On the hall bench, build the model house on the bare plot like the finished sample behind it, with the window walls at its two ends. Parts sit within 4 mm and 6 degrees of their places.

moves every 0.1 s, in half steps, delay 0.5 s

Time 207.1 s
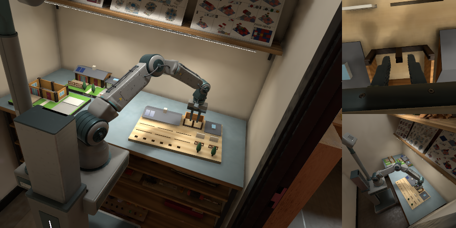C534 R565695534500600500402500520029e495601496

hold
hold
R500500500500498500471
hold
hold
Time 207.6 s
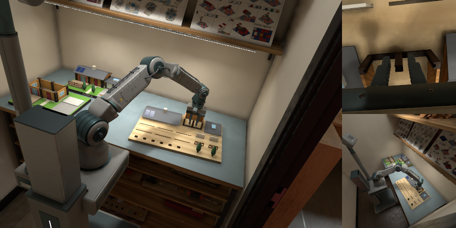C534 R565700534500600500402500520029e495603497

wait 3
R499486498
R496470501
R487442502
R472424503
R449418506501502502500
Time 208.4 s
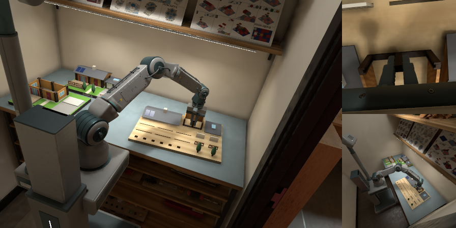C534 R565700534500600500402500520011e496603497

R428426507
R410440508e426436488
R402454509500500500500
R397468510500502500500
R396476508
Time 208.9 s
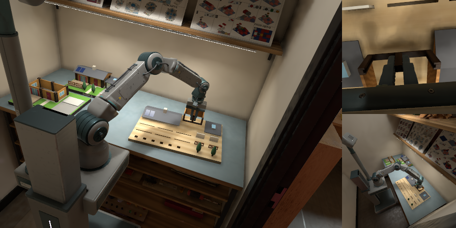C534 R560687534500600500402500520011e489593494

R393484508
R390490510
R390494510500502500500
R392498509
R390502508501502502500
